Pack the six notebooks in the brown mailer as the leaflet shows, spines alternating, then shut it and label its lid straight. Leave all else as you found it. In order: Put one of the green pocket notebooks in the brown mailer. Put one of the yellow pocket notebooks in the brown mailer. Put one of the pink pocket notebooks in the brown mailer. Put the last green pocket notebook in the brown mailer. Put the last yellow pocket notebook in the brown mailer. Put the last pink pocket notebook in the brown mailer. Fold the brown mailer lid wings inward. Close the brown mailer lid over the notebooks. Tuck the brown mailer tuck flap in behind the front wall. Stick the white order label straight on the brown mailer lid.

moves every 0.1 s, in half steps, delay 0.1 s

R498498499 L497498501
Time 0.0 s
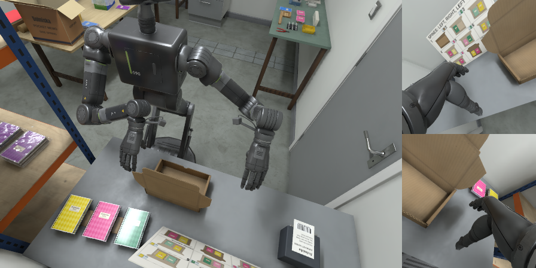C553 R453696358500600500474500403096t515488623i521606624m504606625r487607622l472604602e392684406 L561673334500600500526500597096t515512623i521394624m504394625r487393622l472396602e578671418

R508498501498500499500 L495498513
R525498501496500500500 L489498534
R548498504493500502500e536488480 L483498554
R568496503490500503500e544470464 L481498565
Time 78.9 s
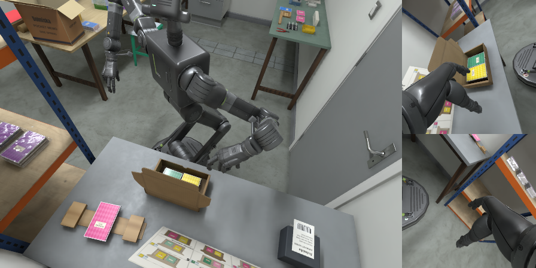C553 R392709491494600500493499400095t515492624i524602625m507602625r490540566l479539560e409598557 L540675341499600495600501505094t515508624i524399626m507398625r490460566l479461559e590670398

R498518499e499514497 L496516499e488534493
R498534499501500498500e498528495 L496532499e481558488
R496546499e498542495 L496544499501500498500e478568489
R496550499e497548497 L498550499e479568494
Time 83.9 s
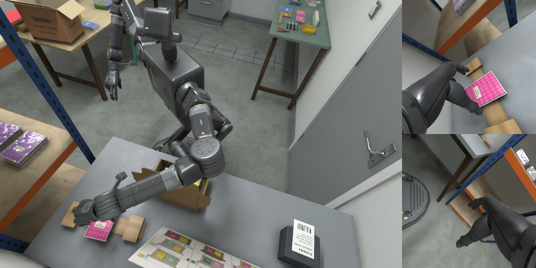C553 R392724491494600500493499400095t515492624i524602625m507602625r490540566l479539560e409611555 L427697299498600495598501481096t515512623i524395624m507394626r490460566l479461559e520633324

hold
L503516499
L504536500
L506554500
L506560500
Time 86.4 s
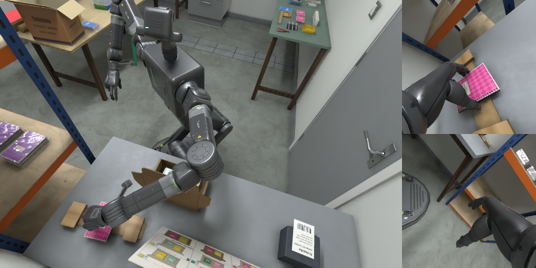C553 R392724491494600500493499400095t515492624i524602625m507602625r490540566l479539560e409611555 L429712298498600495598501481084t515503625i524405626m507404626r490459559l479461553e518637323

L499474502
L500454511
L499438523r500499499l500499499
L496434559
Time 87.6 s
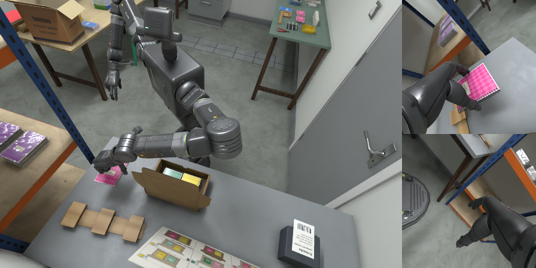C553 R392724491494600500493499400095t515492624i524602625m507602625r490540566l479539560e409611555 L434689344497600494597501475084t515503625i524405626m507404626r490457556l478458551e531618331

L595496564501506498500
L577502533
L550504509
L536504497501502498500
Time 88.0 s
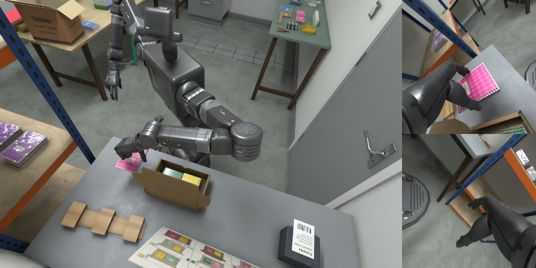C553 R392724491494600500493499400095t515492624i524602625m507602625r490540566l479539560e409611555 L450688356497600494596501472084t515503625i524405626m507404626r490457556l478458551e548626335

L531504497
L532504502501504498500e524652494
L532504500e503678499
L536506495e497664514
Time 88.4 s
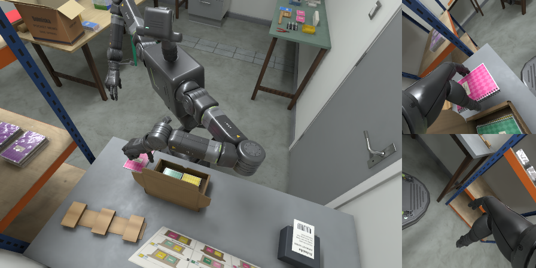C553 R392724491494600500493499400095t515492624i524602625m507602625r490540566l479539560e409611555 L457689356497600495595501470084t515503625i524405626m507405626r490457556l478458551e556649334

L556510483501502498500e507650542
L579514473e518646568
L596518465t500486502i499508501m499508500e531618583
L597520457e535582580
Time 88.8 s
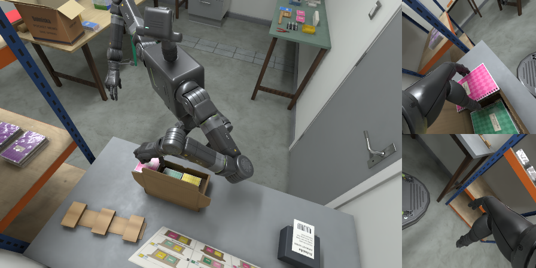C553 R392724491494600500493499400095t515492624i524602625m507602625r490540566l479539560e409611555 L470691353496600495595502469084t515503625i524405626m507405626r490457556l478458551e556684342

L587520455
L569516463e523534550
L543510474e522508530
L519504486e515494512
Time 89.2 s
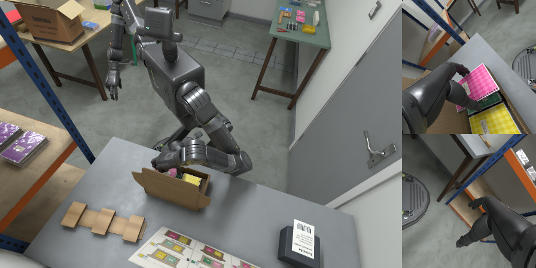C553 R392724491494600500493499400095t515492624i524602625m507602625r490540566l479539560e409611555 L487695345496600495595502469084t515504625i523405626m506405626r490457556l478458551e561698357

L504500495
hold
hold
hold
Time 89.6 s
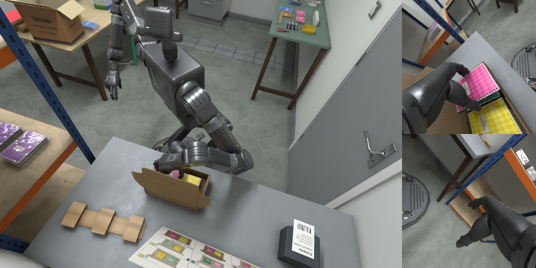C553 R392724491494600500493499400095t515492624i524602625m507602625r490540566l479539560e409611555 L488695344497600495595501469084t515504625i523405626m506405626r490457556l478458551e563698359

hold
L497500497
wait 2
Lt499486502i500508501
hold
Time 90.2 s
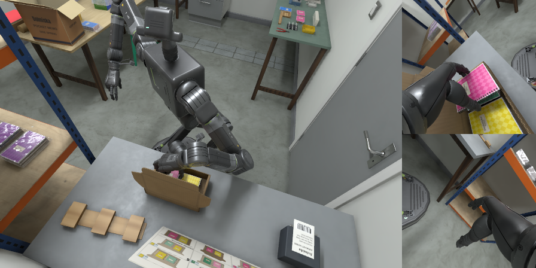C553 R392724491494600500493499400095t515492624i524602625m507602625r490540566l479539560e409611555 L488695344497600495595501469084t515504625i523405626m506405626r490457556l478458551e563698359

L498500499
L494510493
L492522488500502500500
L489536485
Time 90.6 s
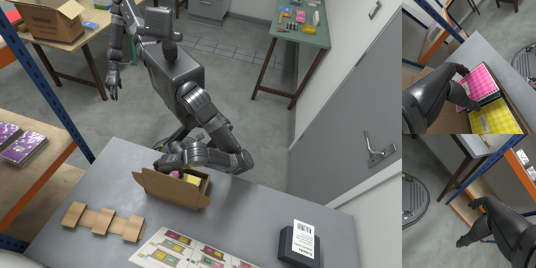C553 R392724491494600500493499400095t515492624i524602625m507602625r490540566l479539560e409611555 L488696344497600495595501469084t514504625i523405626m506405626r490457556l478458551e563698359

L488546482
L491544486
L496536490
L498528495
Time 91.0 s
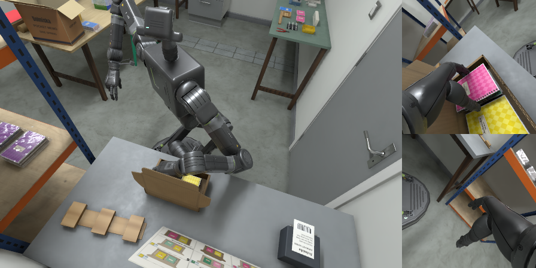C553 R392724491494600500493499400095t515492624i524602625m507602625r490540566l479539560e409611555 L486705340497600495595501468084t514504625i523405626m506405626r490457556l478458551e563700362

L498522499t501489502i500506501m500506500
L498512499t500496501i500502500m500502500
L498504499t500501500i500499500m500499500
R498500499
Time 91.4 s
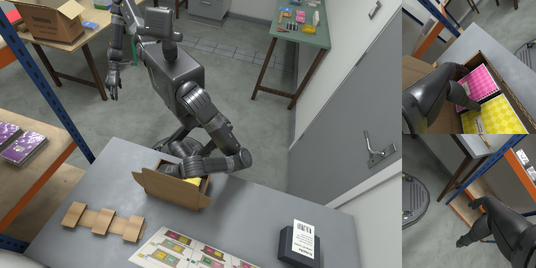C553 R392724491494600500493499400095t515492624i524602625m507602625r490540566l479539560e409611555 L486710340497600495595501468085t514505625i524405626m506405626r490457556l478458551e564702365

Lt500501500i500498500m500498500
Lm500498500
hold
Lm500498500
Lt500499500
Lt500498501m500498500
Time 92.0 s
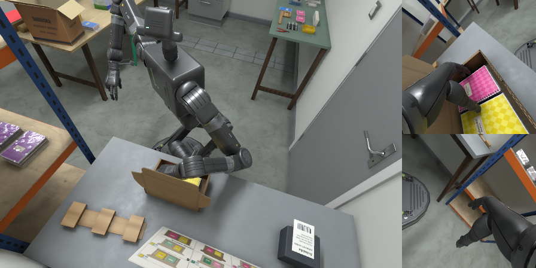C553 R392724491494600500493499400095t515492624i524602625m507602625r490540566l479539560e409611555 L486710340497600495595501469087t514506625i524403626m506403626r490457556l478458551e564702365

hold
L498496499
L498480499m500498499
L498460499
L490438503
L480420507t501502500i500497500m500497500r500500503l501502502
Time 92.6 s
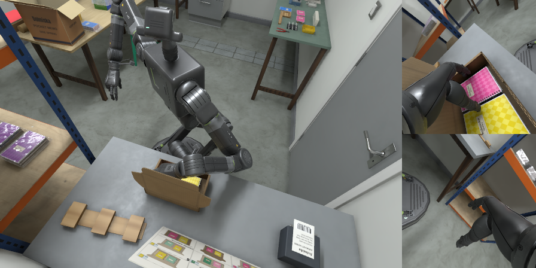C553 R392724491494600500493499400095t515492624i524602625m507602625r490540566l479539560e409611555 L486706340497600495595501468087t514504625i524403626m506402625r490457556l478458551e563701363

L456412519t501503499i500496499r500501504l501503503
L432412531r500502507l501502505
L418426538i500498500m500499500r500501504
L417446540t500501500r499499503l500500503
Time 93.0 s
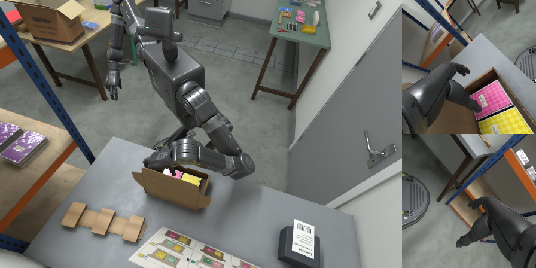C553 R392724491494600500493499400095t515492624i524602625m507602625r490540566l479539560e409611555 L477688344498600495595501468093t515507624i524400625m506399625r490459560l479461554e560686347

L429470532r500500502
L445490519r500500502l500500502
L467502506
Lr500500502l500500502
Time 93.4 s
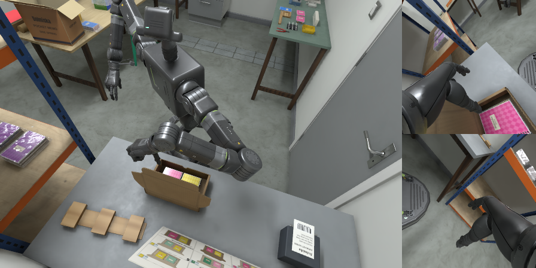C553 R392724491494600500493499400095t515492624i524602625m507602625r490540566l479539560e409611555 L463681350498600494595500468095t515508624i524398626m506399625r490459564l478461557e557661336

Lr500501501
Lr500501501
L498498499
R498490499 L500490500
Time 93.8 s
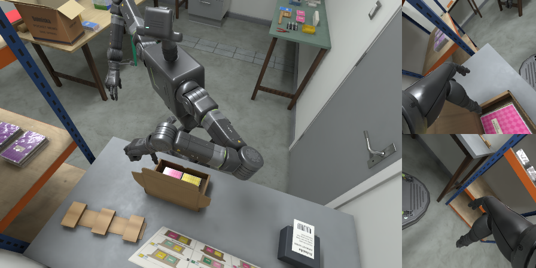C553 R392724491494600500493499400095t515492624i524602625m507602625r490540566l479539560e409611555 L461681350497600495595501468095t515508624i524398626m506399625r490459566l478461559e557659335

R498476499e504478501 L500476500499500502500e503482503
R500460500e502466505 L500460500e505460504
R500450500e502454505 L500448500e507438505
R500446500e503446499 L500446500e507430503
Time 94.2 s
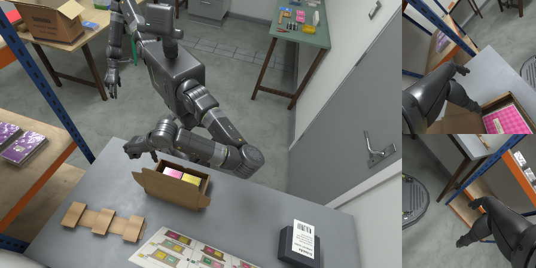C553 R392719491494600500493499400095t515492624i524602625m507602625r490540566l479539560e410607555 L461676351496600495595502468095t515508624i524398626m506399625r490460566l478461559e557655336

R498452499500500500500e501452498 L498452499e507430505
R498458499e497460501 L497458497e509432506
R498460499e497462503 L496460499e510428506
R498456499e497456501 L496456499e512414509
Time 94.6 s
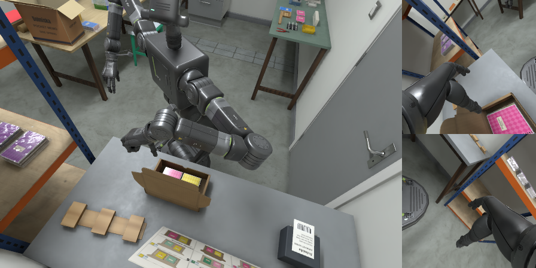C553 R392709491494600500493499400095t515492624i524602625m507602625r490540566l479539560e410597555 L461666351497600495595502468095t515508624i524398626m506399625r490460566l478461559e559640336

R498456499e497458501 L498458499e512408509
R498458499e497458501 L498460499e509410510
R498464499e495466502 L497464497e507420509
R498478499e490480504 L497480497e502444505
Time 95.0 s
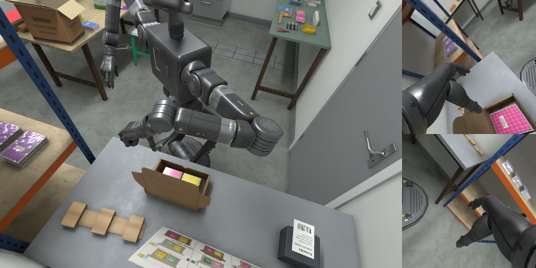C553 R392700491494600499493499400095t515492624i524602625m507602625r490540566l479539560e410587555 L461657351497600494595502468095t515508624i524398626m506399625r490460566l478461559e561621339

Re492494503 Le499476502
Le500498500
R499500497 Le500506500
L498496499500500500500e500500500
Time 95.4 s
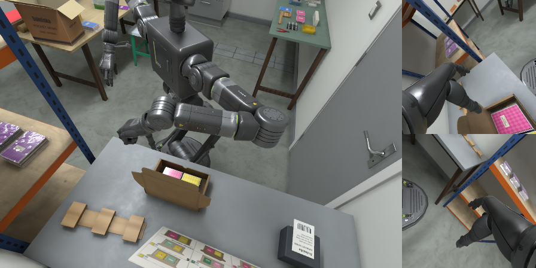C553 R392697491494600500493499400095t515492624i524602625m507602625r490540566l479539560e408585556 L461655351497600495595501468095t515508624i524398626m506399625r490460566l478461559e562614339

Le500498500
hold
hold
B500501502
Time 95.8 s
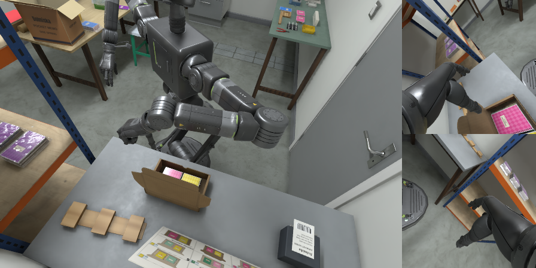C553 R392697491494600500493499400095t515492624i524602625m507602625r490540566l479539560e408585556 L461654351497600495595502468095t515508624i524398626m506399625r490460566l478461559e561614339

B498505509
B496512520
B493519532
B491526543
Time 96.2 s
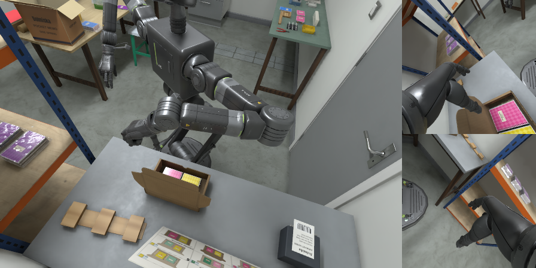C553 R393698486494600499497499400095t515492624i524602625m507602625r490540566l479539560e408585552 L467654348497600494596501472095t515508624i524398626m506399625r490460566l478461559e567614340

B488532553
B486537562
B484540567
B483543572
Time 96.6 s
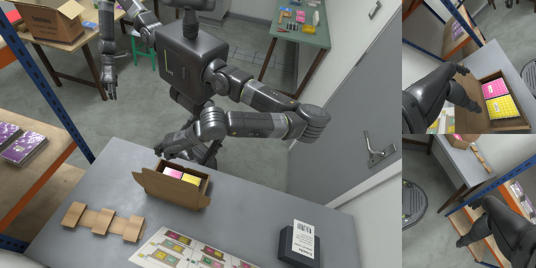C553 R403697460494600498514499401095t515492624i524602625m507602625r490540566l479539560e406585531 L500654337498600494599501489095t515508624i524398626m506399625r490460566l478461559e596614346

B482545577
B481546579
B482545577
B483543573
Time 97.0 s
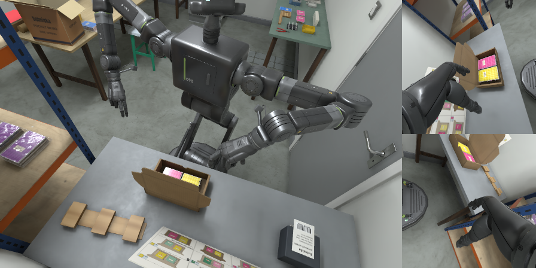C553 R422697430495600497536499407095t515492624i524602625m507602625r490540566l479539560e409585499 L545654333499600494599502512095t515508624i524398626m506399625r490460566l478461559e636614363

B484541570
B485538564
B487534557
B489529548
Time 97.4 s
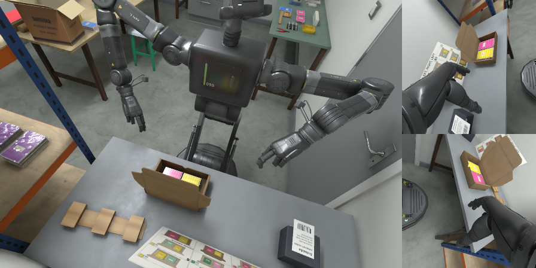C553 R445697408495600496555499416095t515492624i524602625m507602625r490540566l479539560e418585472 L585654338500600494595502532095t515508624i524398626m506399625r490460566l478461559e668614386

B492522537
B495515525
B498507513
hold
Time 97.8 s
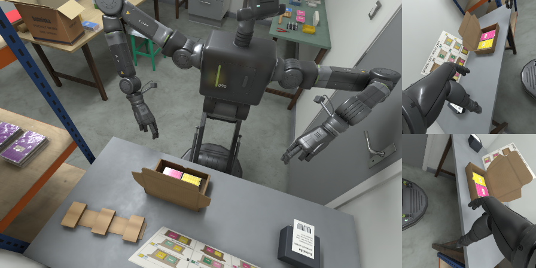C553 R458697399495600495563499422095t515492624i524602625m507602625r490540566l479539560e425585458 L605654343501600494591502542095t515508624i524398626m506399625r490460566l478461559e684613403

hold
hold
hold
hold
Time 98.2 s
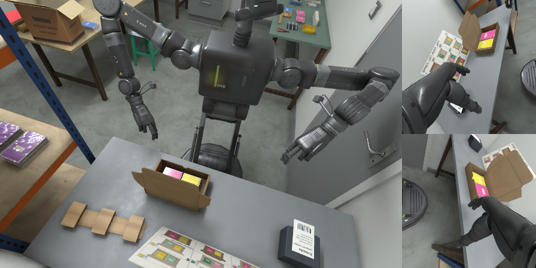C553 R457697399496600496563499422095t515492624i524602625m507602625r490540566l479539560e425585457 L603654343501600494591501542095t515508624i524398626m506399625r490460566l478461559e685614403

hold
hold
hold
R484486498502506507500t500501500m500499500 L489502489494498504500t500499500m500501500
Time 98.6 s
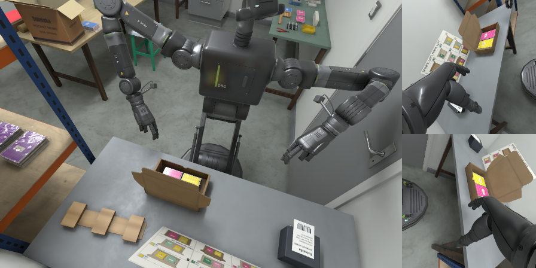C553 R458697399496600495563499422095t515492624i524602625m507602625r490540566l479539560e426585457 L604654343501600494591502542095t515508624i524398626m506399625r490460566l478461559e685614403

R467468497503514514500t500506502i500497501m500497501r500500499l500500499 L480506479488498508500t500497501i500499500
R451442493502522522500t500502500i500498500m500497500r500499500l500499500 L468510472477500515500t500491502i500502500m500505500r500500498l501500499
R444428491502526527500t500503500m500498500r500499500l500499500 L461512469471502519500t500496500m500504500r500500501l501500500
R462450492502518518500t500508501i499497500m500496500r500500499l500500499 L471508480480502513500i500501499r500500501
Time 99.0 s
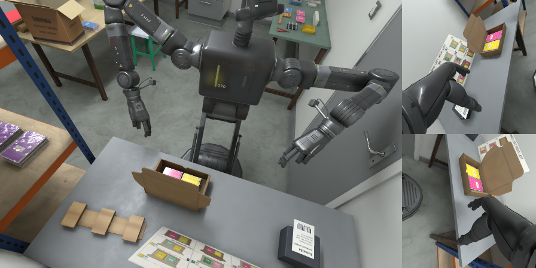C553 R449689398484599498553507416089t515495625i524599626m506599625r490540566l479539559e431577459 L599656339494598482590513541087t515503626i524401626m506401625r490460565l479461559e685615403

R485480494502508507500t500501500i500498500m500498500r500501500l500501500 L488502491r500500501l500500501
R497498497t500505501i500497501m500496500r500501500
Rt500497499i500500499m500501500r500500501
Rt500501500i500499500m500498500
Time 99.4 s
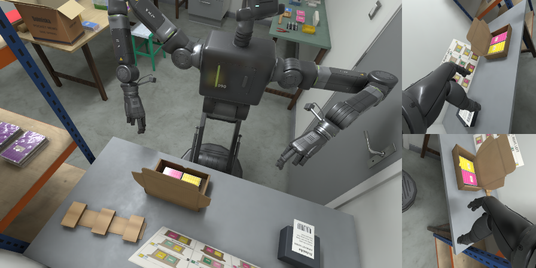C553 R446684398478598500547510413082t515499625i524597626m506596625r490540566l478539559e437570460 L596656337490596476590519540084t515503625i523405627m506403625r490460566l479461560e685617402

Rt500497499i500501499m500502500 Lt500494501i500494499m500503500r500500499l500500499
Rm500501500 Lt500501500i500493498m500501500r499500500l501500500
Re496506509 Lt500501500i500497498r499500500
Re496508511 Li500502499m500499500r500500501
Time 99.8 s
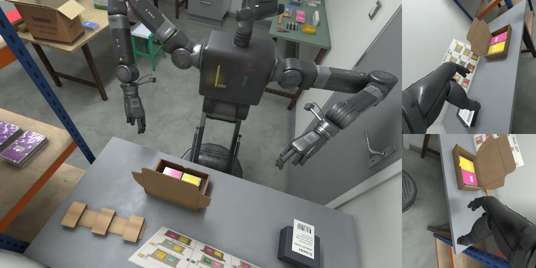C553 R446684398478598499548510413085t515497624i524597625m506597625r490540566l478539559e437570460 L596656337490596476590519540084t515501625i523399626m506404625r490460566l479461559e685617402

Re495510513 Li500504500
Re494514519 Lt501494501i500501501m500502500r500500499l500500499
Lt501500500i500501500m500499500r500500499l499500500
Re489526534
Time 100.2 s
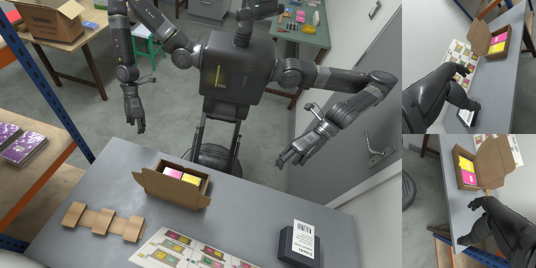C553 R446684397478597499547510412086t515497624i524598625m506597625r490540566l478539559e436570461 L596656337490597476590519540082t515500625i523402626m506405625r490460566l479461559e685617402

Re485536543 Lt500503499
Re485542548 Ll501500500
Re485544548
R498498499501500503500t500502500i500497500m500499500e488546547 L497500497t500499500i501502500m500502500
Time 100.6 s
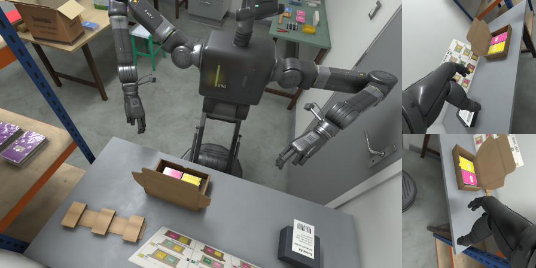C553 R446684398478598499548510413086t515497624i524598625m506597625r490540566l478539559e434577468 L596656337490597476590519540085t515503624i523403625m506403625r490460566l478461559e685617402

R479482515515502517500i500498500e507512531 L480504492486506507500t500498500i500501500m500501500
R456464536534502533500t500507501i500496501m500497500r500500499l501500499 L453508488470512516500t500493501i500503501m500504500r500500499l500500499
R459460539542496534500t500503500i500496500m500497500r499500500l501500500 L440510489460520521500t500496500i500503500r500500501l500500501
R476470529540486524500t500506500i500493500m500494500r499500500 L434508493458524520500t500494500i500506500m500506500r500500501l500500501
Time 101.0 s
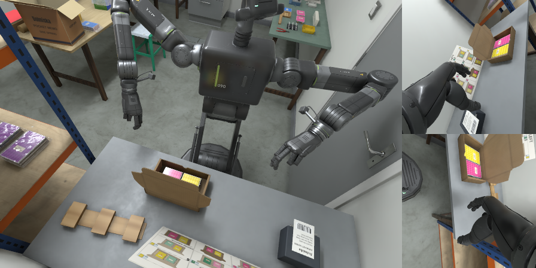C553 R439679403463592514544530415079t515501625i524594626m506595625r490540566l479539559e435579475 L589657335482591463590531531079t515499625i523405626m506406625r490460565l479461559e685617402

R491482505526478510500t500508500i500491500m500490500r500500501 L441506496464522516500t500497499i500509499m500505500r500500501l500500501
R503488482511476500500t500503500i500499500m500497500r501500500 L452504501472520510500t500496500i500504500m500505500
R512490470502474494500t500499500i500499500m500499500 L461502500478516506500t500496500i500504500m500505500
R514490469498474493500t500502500i500497500m500497500 L467502497481514505500t500499500i500501500m500501500
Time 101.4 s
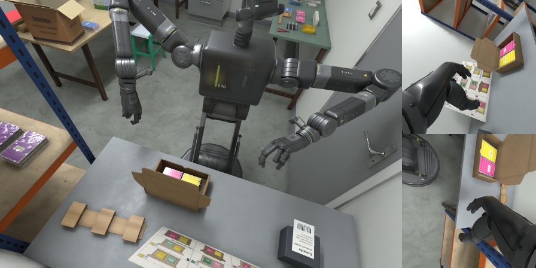C553 R438675404455587521554545429066t515507625i524588626m506588625r490540566l479539559e436575470 L578658334467578447590544508067t515494624i523413625m506412625r490460566l478461560e683612396

R511492472498478493500t500504500i500497500 L475502497485510505500t500495500i500504500m500502500r500500499l500500499
Rt500499500i500499500m500499500 L488502497t500499500i500501500m500502500r500500499e497502490
R500498494t500499500m500499500 L496500499497502501500t500496500i500502500e494486493
R501498498t500505500i500496500m500496500r499500499 Lt500490500i500505500m500506500r500500498l501499498e495482496
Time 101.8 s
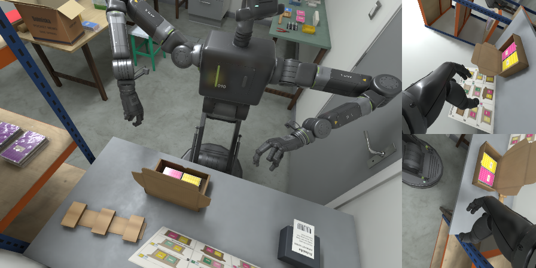C553 R440674399456588515564543436063t515507625i524585626m506586625r491540566l479539559e432580469 L573658334462572442589546499061t515491624i523416625m506414625r490460566l478461559e682615392

Rt500500499i500499500m500498500r499500500 Lt499500500i501500500m500501500r500500501l501500500
Rt500500499 Li500499500r500500501e498490499
Rt500499500i500501500 Lt500505500
Rt500501500 Ll500500501e498486499
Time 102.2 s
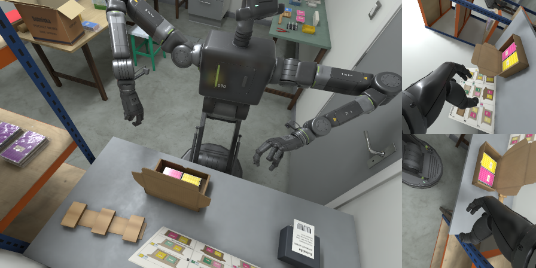C553 R440674399456588515564543436061t515508624i524584626m506584625r490540566l479539559e432579469 L573658334461572442589546498058t515489625i524417625m506416625r490460566l479461559e681613392

hold
Le495486496
hold
Le498486499
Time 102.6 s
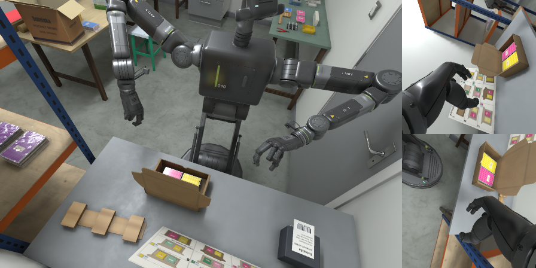C553 R440674399456588515564543436060t515509624i524584626m506584625r490540566l479539559e432580469 L573658334461572442589546498059t515490625i523416625m506416625r490460566l479461560e680610391

hold
Le493484495
hold
Le491480494
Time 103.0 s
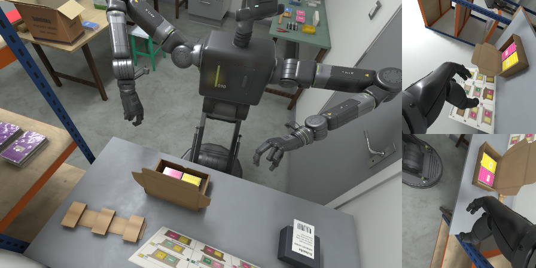C553 R440674399456588515564543436060t515509624i524584626m506584625r490540566l479539559e432580469 L573658334461572442589546498059t515490625i523416625m506416625r490460566l479461560e680608391

hold
Le491474496
R501498496500498500500t500502500i500499500m500498500 L497500497498500499500t500498500i500502500m500502500e485466490
R513496467493478491500m500499500 L477504489486508499500i500501500m500501500e470466462
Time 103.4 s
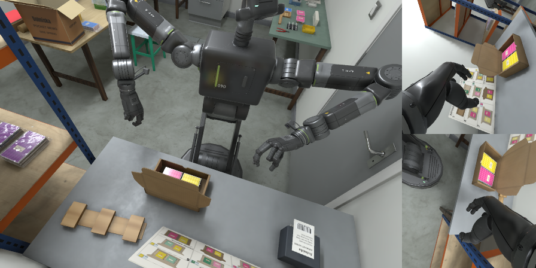C553 R440674399456588515564543436060t515509624i524584626m506584625r490540566l479539559e432580469 L573658334461572442589546498059t515490625i523416625m506416625r490460566l479461560e678604390

R529492427483450478500t500507500i500497500m500497499r500500499l500500499 L448512479471518497500t500493500i500503500m500503500r500500499l500500499e451480429
R531490405474434474500t500504500i500497500m500496500r501500500l500499500 L426524471464526492500t500497500i500503500m500504500r499500500l501500500e430484405
R524490402468430477500t500503500i500495500m500496500 L417530460462530487500t500497500i500502500m500502500r500500499l500500499e415484400
R511494407465432484500t500505500i500497500m500497500 L418532457466532482500t499500500r500500501l500500501e409488408
